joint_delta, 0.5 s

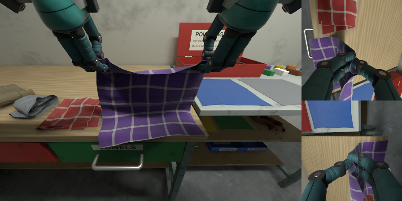R joints 94 61 -77 127 67 -81 -90, 448 -128 990, 45 0 -89, -89 -1 -45, 0, tips 0 -7 142, 12 0 144, -12 3 145. L joints 105 59 -91 127 -112 74 96, 449 118 992, 47 1 -88, 88 0 47, 0, tips 0 6 146, 12 -2 147, -12 -3 147. Torso joints 481. Base. Head 0 33. Camera 197 0 1056, 84 0 -54, 0 -100 0

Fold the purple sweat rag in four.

R554498519407611497408500t500514493i500489495m500487494 L542510526416620502392500t500478487i500517491m500519490
